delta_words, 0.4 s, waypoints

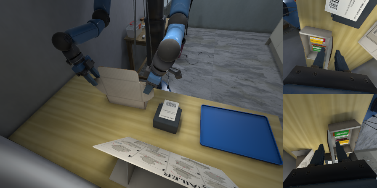R -268 448 510, 36 93 -9, 28 -2 96, 36. L -3 448 434, -35 93 13, -28 2 -96, 32. Base. Camera 635, -6 75 66, 100 7 0

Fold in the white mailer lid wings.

R up 1 cw 1 close 36 L right 1 down 1 ccw 1 close 32 B500501500
